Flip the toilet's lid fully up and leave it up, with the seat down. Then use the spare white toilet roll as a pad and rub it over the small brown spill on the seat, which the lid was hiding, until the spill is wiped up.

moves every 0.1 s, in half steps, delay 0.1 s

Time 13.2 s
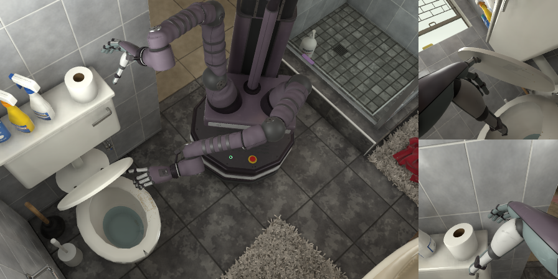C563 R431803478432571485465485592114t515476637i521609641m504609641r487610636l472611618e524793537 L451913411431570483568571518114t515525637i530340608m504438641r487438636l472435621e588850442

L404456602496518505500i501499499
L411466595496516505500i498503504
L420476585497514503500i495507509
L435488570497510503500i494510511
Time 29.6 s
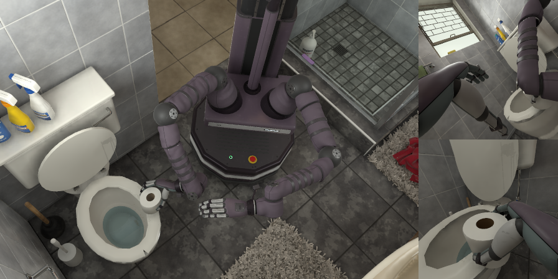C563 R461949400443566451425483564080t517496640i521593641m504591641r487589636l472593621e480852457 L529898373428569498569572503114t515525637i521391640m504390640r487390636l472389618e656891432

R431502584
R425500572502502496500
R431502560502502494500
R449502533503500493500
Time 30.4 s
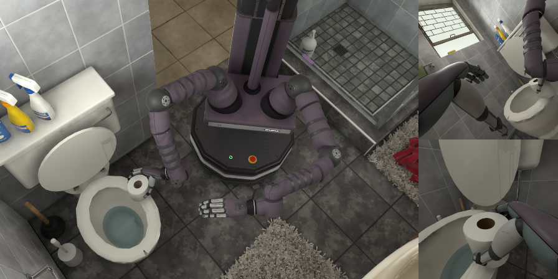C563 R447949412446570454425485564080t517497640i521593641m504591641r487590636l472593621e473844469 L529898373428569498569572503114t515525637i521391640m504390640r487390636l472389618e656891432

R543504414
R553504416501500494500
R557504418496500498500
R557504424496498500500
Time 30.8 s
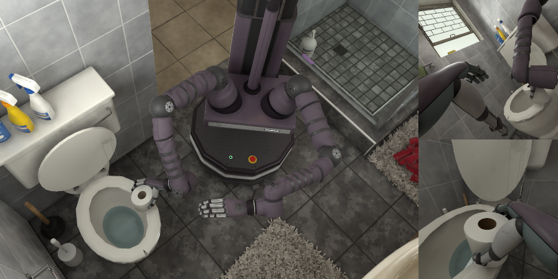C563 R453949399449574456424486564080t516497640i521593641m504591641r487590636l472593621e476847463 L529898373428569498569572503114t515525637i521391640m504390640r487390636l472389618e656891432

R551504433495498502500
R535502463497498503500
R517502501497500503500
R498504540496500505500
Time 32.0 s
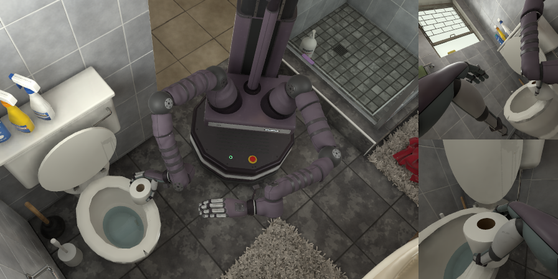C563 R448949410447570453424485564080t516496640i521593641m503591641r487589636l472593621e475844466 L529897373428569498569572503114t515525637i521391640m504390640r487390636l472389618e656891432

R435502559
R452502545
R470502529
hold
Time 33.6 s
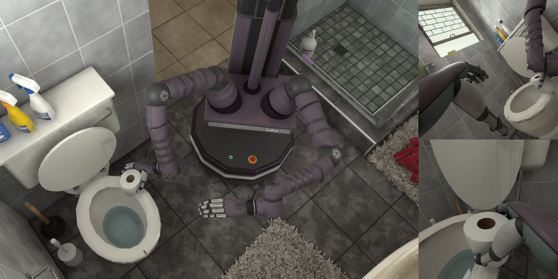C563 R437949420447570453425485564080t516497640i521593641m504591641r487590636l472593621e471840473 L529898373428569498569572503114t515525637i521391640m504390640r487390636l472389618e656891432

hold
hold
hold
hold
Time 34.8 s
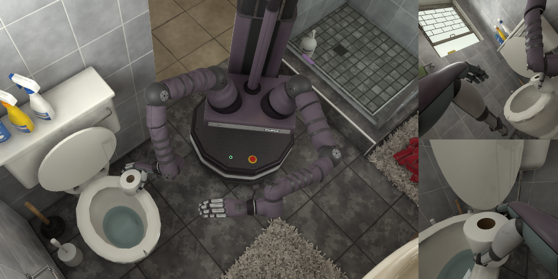C563 R437949420447570453425485564080t516497640i521593641m504591641r488589636l472593621e471840473 L529898373428569498569572503114t515525637i521391640m504390640r487390636l472389618e656891432

hold
hold
hold
hold
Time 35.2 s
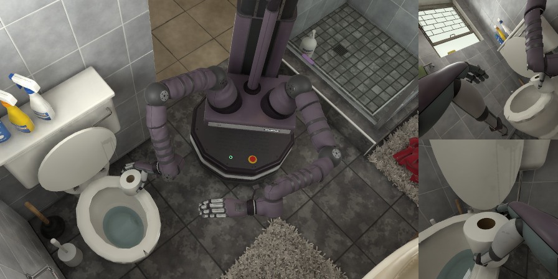C563 R437949420447570453425485564080t516497640i521593641m504591641r488589636l472593621e471840473 L529898373428569498569572503114t515525637i521391640m504390640r487390636l472389618e656891432

hold
hold
R507480503
R514458504
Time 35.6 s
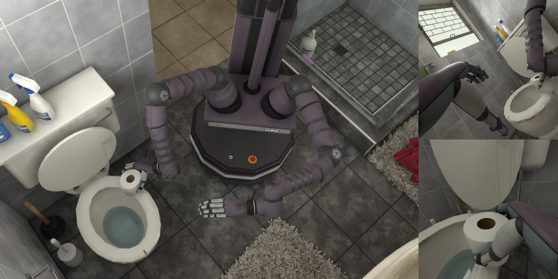C563 R437949420447570453425485564080t515497640i521593641m504591641r488589636l472593621e471840473 L529898373428569498569572503114t515525637i521391640m504390640r487390636l472389618e656891432

R521426507
R525402508t500524500i499490501m501491499
R523382512499502502500
R522372516499504502500t502525500
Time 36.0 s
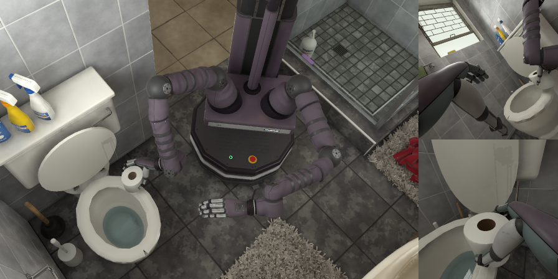C563 R440938421447571453425485564080t512496640i521592641m504591641r488590636l472593621e474833477 L529898373428569498569572503114t515525637i521391640m504390640r487390636l472389618e656891432

R515364522499506502500
R509358525500508500500
R503356529498510499500t502525500r500494500
R500354530498512499500
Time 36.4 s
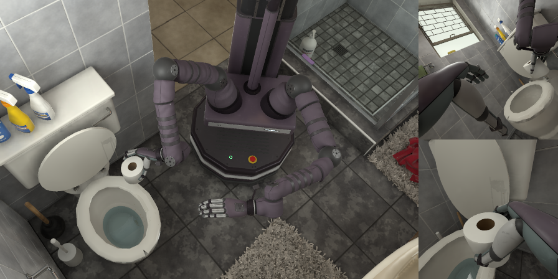C563 R442917424445570455427485566080t513496640i521592642m504591641r488590636l472593621e480818487 L529898373428569498569572503114t515525637i521391640m504390640r487390636l472389618e656891432

R499356532497512501500
R497354532499512502500
R498354530499512502500t502525500
R498354530500512500500
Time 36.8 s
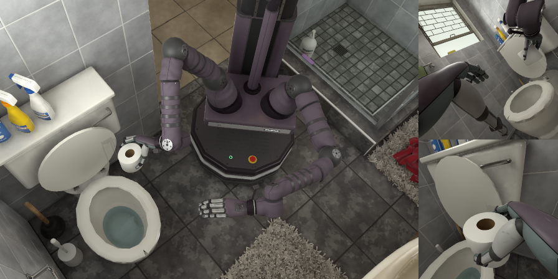C563 R442894429442570458431485571080t514496640i521592642m504591641r488590636l472593621e489806502 L529898373428569498569572503114t515525637i521391640m504390640r487390636l472389618e656891432

R500354530498512499500
R499354532498512499500
R499354532497512501500
R497354533497512501500
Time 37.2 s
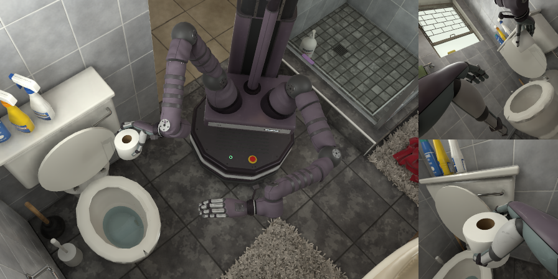C563 R441871434439570462436486576080t515496640i521592642m504591641r488589636l472593621e498799514 L529898373428569498569572503114t515525637i521391640m504390640r487390636l472389618e656891432

R497356532497512501500
R497354532497512501500
R497356532500512500500e534490537
R494356534500512500500
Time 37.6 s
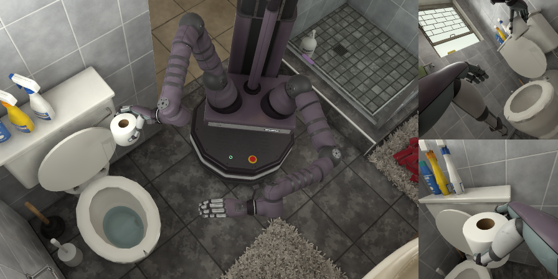C563 R441848439437569465441487580080t515496640i521592642m504591641r488589636l472593621e504796523 L529898373428569498569572503114t515525637i521391640m504390640r487390636l472389618e656891432

R484360541500512500500
R471368548497514501500
R449388559497516501500
R428410567497518501500
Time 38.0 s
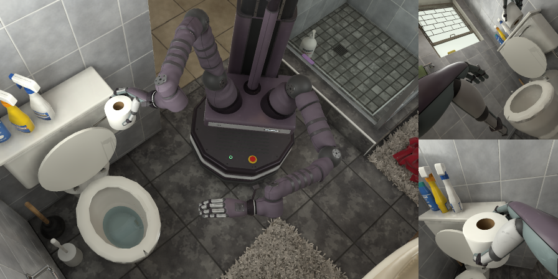C563 R438826445435569469447487584080t515496640i521592642m504591641r488589636l472593621e509795528 L529898373428569498569572503114t515525637i521391640m504390640r487390636l472389618e656891432

R410438572499516502500
R399464574499516502500
R392482573499514502500
R390494573499514502500
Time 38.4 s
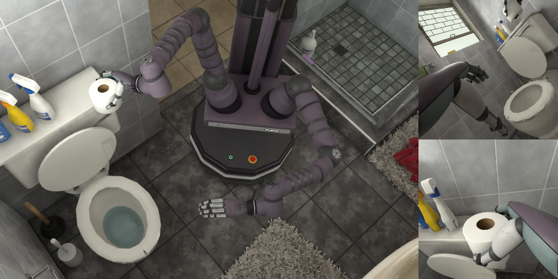C563 R423817456432569475455488588080t515496640i521592642m504591641r488589636l472593621e509795529 L529898373428569498569572503114t515525637i521391640m504390640r487390636l472389618e656891432

R391502571499514502500
R396506569499514502500
R415518557500512500500
R438526543500510500500
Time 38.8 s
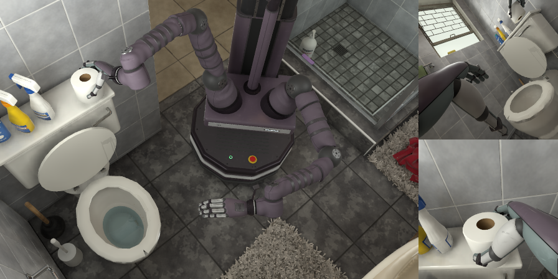C563 R406818467430569480462488592080t515496640i521592642m504591641r488589636l472593621e507795528 L529898373428569498569572503114t515525637i521391640m504390640r487390636l472389618e656891432

R465532526
R485532515
R497524507
R500512504
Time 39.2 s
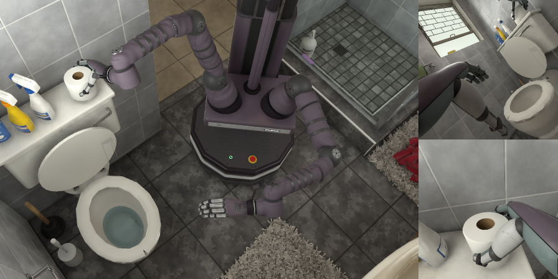C563 R399823471430569482465488593080t515496640i521592642m504591641r488589636l472593621e505796527 L529898373428569498569572503114t515525637i521391640m504390640r487390636l472389618e656891432

hold
hold
hold
R502498501
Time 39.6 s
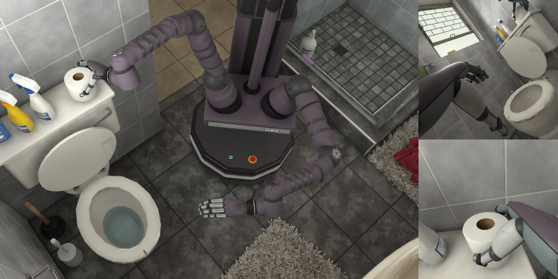C563 R399824472429569482465488593080t515496640i521592642m504591641r488589636l472593621e505796527 L529898373428569498569572503114t515525637i521391640m504390640r487390636l472389618e656891432

R502502501
R502506501
R502510501
R503512503
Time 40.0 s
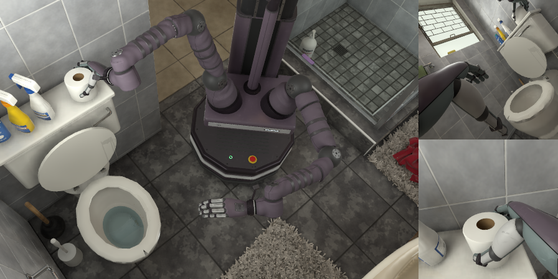C563 R399825471429569482465488593080t515496640i521592642m504591641r488589636l472593621e505796527 L529898373428569498569572503114t515525637i521391640m504390640r487390636l472389618e656891432

R503514503
R501496503
hold
hold
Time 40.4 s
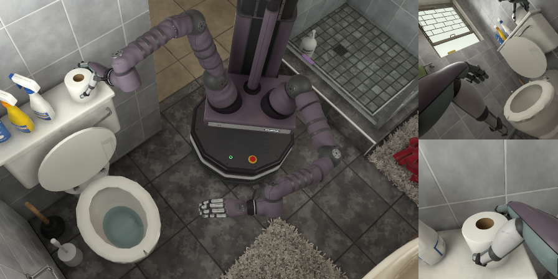C563 R399825471429569482465487593080t517496640i521592642m505590641r488589636l472593621e505796528 L529898373428569498569572503114t515525637i521391640m504390640r487390636l472389618e656891432

Ri499490499m499492499r500496500
hold
hold
Rt499521500i500491500m500493500
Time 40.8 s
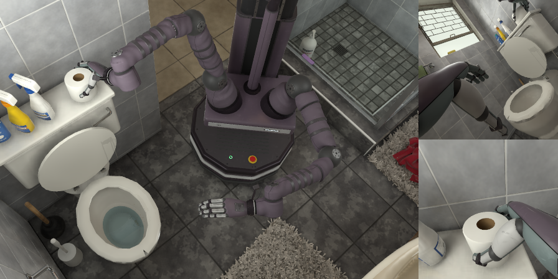C563 R399825472429569482465488593080t516496640i520592641m504591641r487589636l472593621e505796527 L529898373428569498569572503114t515525637i521391640m504390640r487390636l472389618e656891432

R504498502t499509501i500496500m500497500r500498500
Rt500499500i500501500m500501500r500501500l500501500
Rt500497500i500503500m500503500r500503500l500503500
Rt500496500i500505500m500505500r500505500l500504500
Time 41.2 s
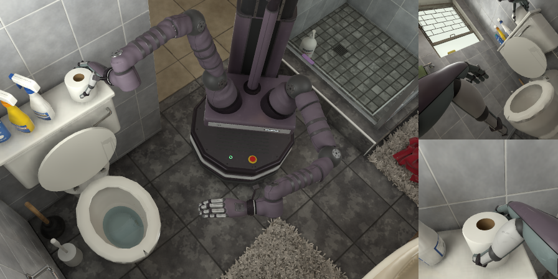C563 R399825472429569482465488593084t516494640i520593641m504592641r487590636l472593621e505796527 L529898373428569498569572503114t515525637i521391640m504390640r487390636l472389618e656891432

Rt500485499i500514500m500514500r501515500l500514499
Rt500481496i501514499m500517499r501516499l500513499
Rt500486497m500512499r500514499
Rt499495498l500504498
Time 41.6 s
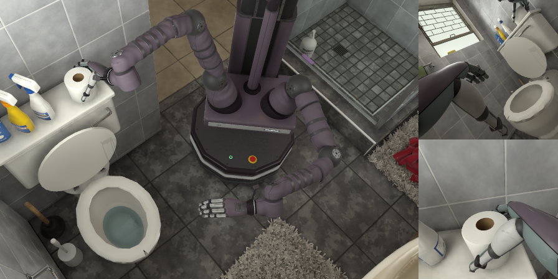C563 R399825471429569482465488593114t516477638i521608641m504608641r488606636l472608620e505796527 L529898373428569498569572503114t515525637i521391640m504390640r487390636l472389618e656891432

Rt499500500
hold
hold
hold
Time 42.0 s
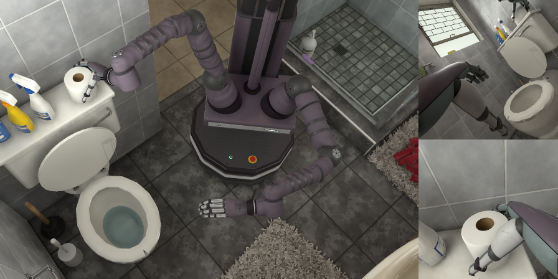C563 R399825472429569482465488593114t515475637i521609640m504609640r487610636l472611618e505796527 L529898373428569498569572503114t515525637i521391640m504390640r487390636l472389618e656891432

hold
hold
hold
R517486505
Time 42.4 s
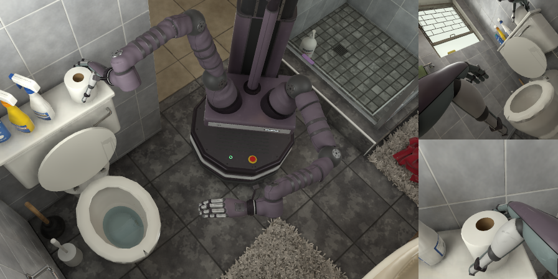C563 R399825471429569482465488593114t515475637i521610640m504609640r487610636l472611618e505796527 L529898373428569498569572503114t515525637i521391640m504390640r487390636l472389618e656891432

R533472510
R555454515
R568444518
R583438518
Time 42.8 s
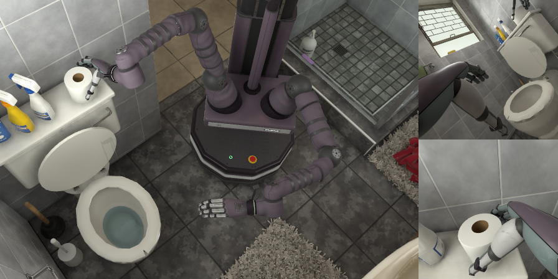C563 R404821473429569482465488593114t515475637i521610640m504609640r487610636l472611618e508795529 L529898373428569498569572503114t515525637i521391640m504390640r487390636l472389618e656891432

R595436517
R607438514
R613442510
R610448508
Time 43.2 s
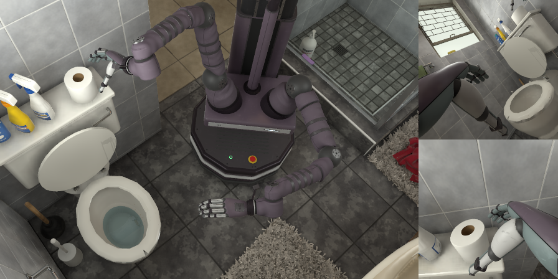C563 R419811475429568482465488593114t515475637i521610640m504609640r487610636l472611618e514794536 L529898373428569498569572503114t515525637i521391640m504390640r487390636l472389618e656891432

R597456507
R576468505
R555478504
R532486503
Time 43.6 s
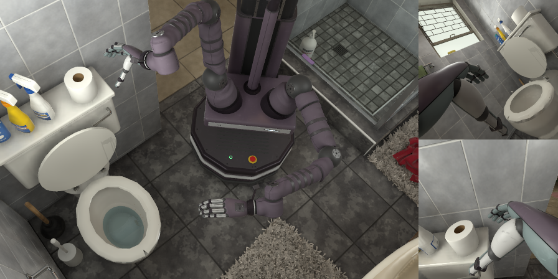C563 R434805476429568482465488593114t515475637i521610640m504609640r487610636l472611618e520794541 L529898373428569498569572503114t515525637i521391640m504390640r487390636l472389618e656891432

hold
R506496502
hold
hold
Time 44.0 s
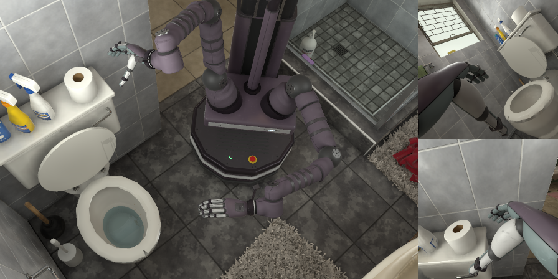C563 R437804476429569482465488593114t515475637i521610640m504609640r487610636l472611618e521794541 L529898373428569498569572503114t515525637i521391640m504390640r487390636l472389618e656891432

hold
hold
hold
hold
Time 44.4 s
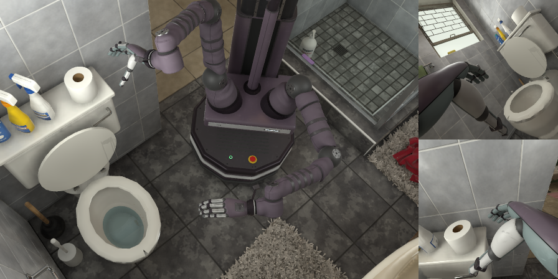C563 R437804476429569482465488593114t515475637i521610640m504609640r487610636l472611618e521794541 L529898373428569498569572503114t515525637i521391640m504390640r487390636l472389618e656891432

hold
hold
hold
hold
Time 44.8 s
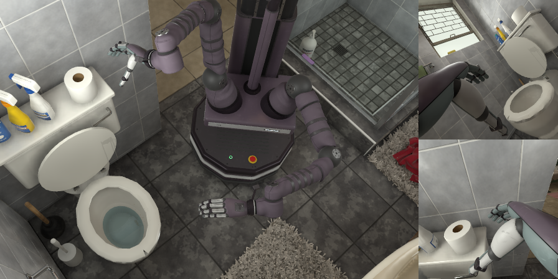C563 R437804476429569482465488593114t515475637i521610640m504609640r487610636l472611618e521794541 L529898373428569498569572503114t515525637i521391640m504390640r487390636l472389618e656891432

hold
hold
hold
hold
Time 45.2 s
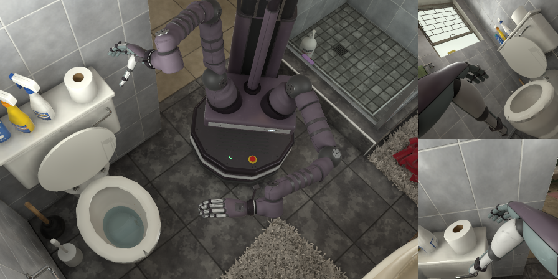C563 R437804476429569482465488593114t515475637i521610640m504609640r487610636l472611618e521794541 L529898373428569498569572503114t515525637i521391640m504390640r487390636l472389618e656891432

hold
hold
hold
hold
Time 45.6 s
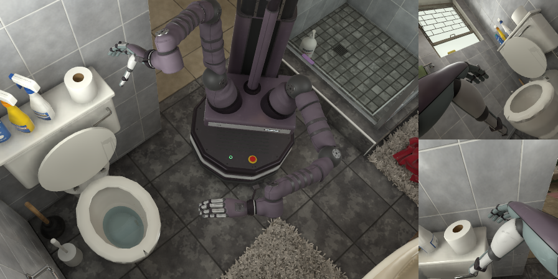C563 R437804476429569482465488593114t515475637i521610640m504609640r487610636l472611618e521794541 L529898373428569498569572503114t515525637i521391640m504390640r487390636l472389618e656891432

hold
hold
hold
hold
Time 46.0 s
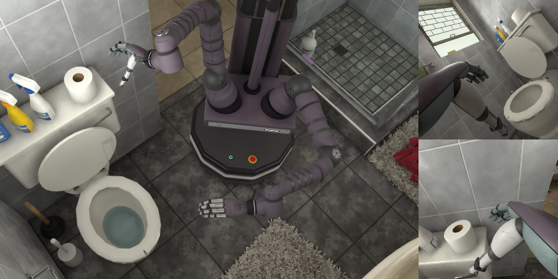C563 R437804476429569482465488593114t515475637i521610640m504609640r487610636l472611618e521794541 L529898373428569498569572503114t515525637i521391640m504390640r487390636l472389618e656891432

hold
hold
hold
hold
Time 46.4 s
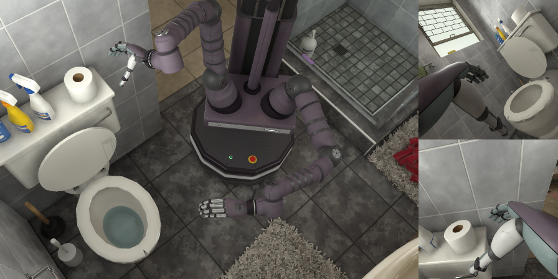C563 R437804476429569482465488593114t515475637i521610640m504609640r487610636l472611618e521794541 L529898373428569498569572503114t515525637i521391640m504390640r487390636l472389618e656891432

hold
hold
hold
hold
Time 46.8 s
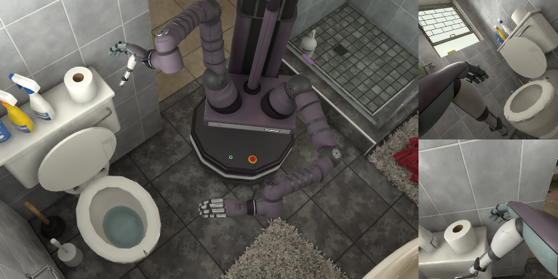C563 R437804476429569482465488593114t515475637i521610640m504609640r487610636l472611618e521794541 L529898373428569498569572503114t515525637i521391640m504390640r487390636l472389618e656891432

hold
hold
hold
hold
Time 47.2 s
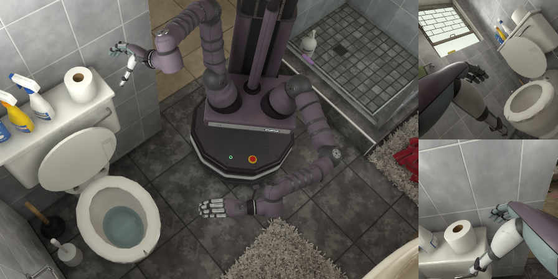C563 R437804476429569482465488593114t515475637i521610640m504609640r487610636l472611618e521794541 L529898373428569498569572503114t515525637i521391640m504390640r487390636l472389618e656891432

done
